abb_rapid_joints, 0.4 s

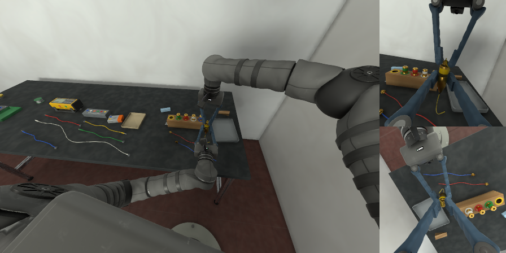R joints 104 0 -106 70 138 -96 97, 559 77 197, 0 0 -100, 3 100 0, 12. L joints 19 18 -61 114 -33 -94 -78, 553 75 148, 98 18 0, 18 -98 0, 24. Camera 97 24 628, 66 21 -72, 30 -95 0
T_ROB_R: MoveAbsJ [103.8,0.0,-106.4,69.6,138.0,-96.2,96.7], vmax, fine, tool0;
T_ROB_R: g_MoveTo 12.2;
T_ROB_L: MoveAbsJ [19.0,17.8,-61.4,113.8,-32.6,-93.9,-77.9], vmax, fine, tool0;
T_ROB_L: g_MoveTo 23.7;

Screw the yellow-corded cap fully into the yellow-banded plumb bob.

T_ROB_R: MoveAbsJ [111.5,-3.1,-119.1,69.7,147.1,-85.0,149.2], vmax, fine, tool0;
T_ROB_R: g_MoveTo 0.0;
T_ROB_L: MoveAbsJ [17.6,6.0,-57.8,104.7,-37.1,-105.2,-75.3], vmax, fine, tool0;
T_ROB_L: g_MoveTo 0.1;
